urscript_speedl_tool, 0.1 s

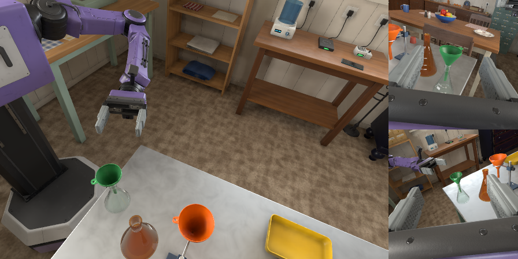R -339 310 26, 72 7 69, 69 10 -72, 94. L -136 402 360, 0 0 -100, -100 0 0, 83. Camera 579, 9 73 68, 99 -13 0

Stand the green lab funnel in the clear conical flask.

speedl(in_tool([0.000, 0.000, 0.000, 0.00, 0.00, 0.00]), a=5) # right
rq_move(0) # right
speedl(in_tool([0.002, -0.003, -0.004, 0.00, 0.00, 0.00]), a=5) # left
rq_move(30) # left
